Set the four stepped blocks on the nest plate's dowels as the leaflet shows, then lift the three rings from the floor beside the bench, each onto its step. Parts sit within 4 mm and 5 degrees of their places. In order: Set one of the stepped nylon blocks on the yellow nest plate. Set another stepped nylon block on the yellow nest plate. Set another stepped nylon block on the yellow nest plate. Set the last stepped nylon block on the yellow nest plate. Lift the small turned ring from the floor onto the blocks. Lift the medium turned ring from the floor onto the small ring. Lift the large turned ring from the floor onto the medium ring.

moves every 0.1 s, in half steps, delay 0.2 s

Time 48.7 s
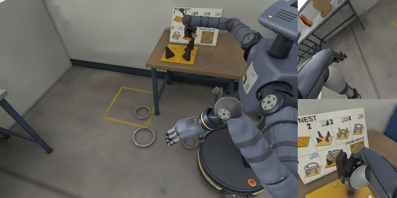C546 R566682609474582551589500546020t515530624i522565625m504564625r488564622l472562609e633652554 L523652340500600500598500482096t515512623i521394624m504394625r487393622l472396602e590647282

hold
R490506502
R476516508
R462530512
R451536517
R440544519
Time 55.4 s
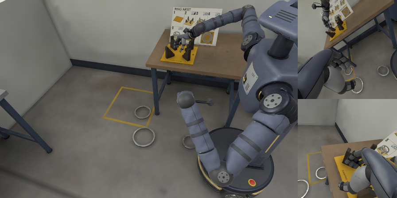C546 R541688553467593486447494585050t515514624i521580625m504580625r488580622l473582609e649632553 L537687409502599513483514402038t515480624i521426625m504427625r488425622l473424609e557685320

R499496451503466496500
R499498469502478498500
L500500500500502500500
hold
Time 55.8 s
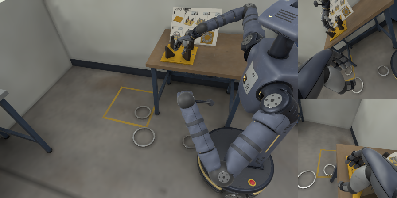C546 R542688542473595481428493569050t515514624i521580625m504580625r488580622l473582609e651630552 L537687409502599513483514402038t515480624i521426625m504427625r488425622l473424609e557685320

hold
R501498478502484500500
R503496456504468499500
R502494446507464497500
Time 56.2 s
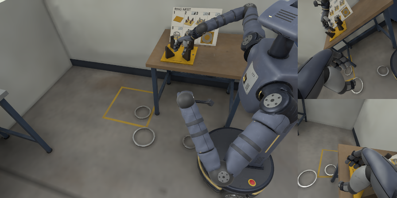C546 R542688542474595481426493566050t515514624i521580625m504580625r488580622l473582609e651629552 L537687409503599513482513403038t515480624i521426625m504427625r488425622l473424609e557685320

R500494445507464497500
R500496447504462499500
R502496448504462499500
R502496446506462501500
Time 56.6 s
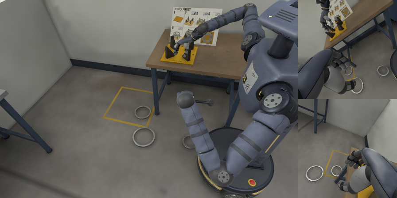C546 R542687530481596479410492543050t515514624i521580625m504580625r488580622l473582609e650629552 L537687409503599513482514403038t515480624i521426625m504427625r488425622l473424609e557685320

R502496446506462501500
R500496447504464501500
R500496447504464501500
R502496446506462501500
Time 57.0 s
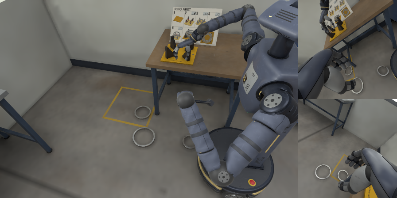C546 R543686518487597479402491515050t515514624i521580625m504580625r488580622l473582609e649632553 L537687409503599513482514403038t515480624i521426625m504427625r488425622l473424609e557685320

R502496446506462501500
R502496446506464501500
R502496446506464503500
R502496446504462503500
